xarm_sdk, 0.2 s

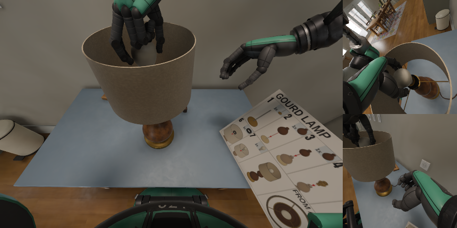R 418 -177 347, -34 47 -81, 82 57 -1, 47, tips 15 16 124, 21 78 125, 4 78 125, -13 78 122, -27 80 110. L 413 63 426, 1 0 -100, 57 -82 0, 63, tips 15 -8 124, 24 -85 125, 7 -85 125, -10 -41 66, -22 -39 59. Base. Head 0 45. Camera 142 0 550, 60 0 -80, 0 -100 0
right.set_servo_cartesian([418.3, -176.9, 346.9, -179.4, -35.4, 124.6])
right.set_gripper_position(416)
right.move_thumb(14.7, 15.7, 124.3)
right.move_index(21.1, 77.6, 125.3)
right.move_middle(3.8, 77.6, 125.1)
right.move_ring(-12.6, 77.9, 121.7)
right.move_little(-27.1, 80.3, 109.6)
left.set_servo_cartesian([412.9, 63.2, 425.5, 179.8, -0.4, 34.8])
left.set_gripper_position(554)
left.move_thumb(15.0, -7.7, 124.3)
left.move_index(23.9, -85.2, 125.3)
left.move_middle(6.7, -85.3, 125.2)
left.move_ring(-9.9, -40.5, 65.8)
left.move_little(-21.5, -38.7, 59.5)
base.move(0.0, 0.0, 0.0)
head.move(0.1, 45.0)

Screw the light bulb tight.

right.set_servo_cartesian([418.3, -177.0, 346.9, -179.4, -35.5, 124.6])
right.set_gripper_position(419)
right.move_thumb(14.5, 15.4, 123.9)
right.move_ring(-12.5, 77.9, 121.4)
right.move_little(-27.4, 80.7, 109.0)
left.set_servo_cartesian([414.2, 64.0, 424.1, 179.8, -0.4, 34.6])
left.set_gripper_position(555)
left.move_thumb(14.8, -7.6, 124.3)
left.move_index(23.9, -85.4, 125.3)
left.move_middle(6.7, -85.5, 125.2)
left.move_ring(-9.9, -40.4, 65.1)
left.move_little(-21.1, -39.2, 59.1)
base.move(0.0, -0.1, 0.0)
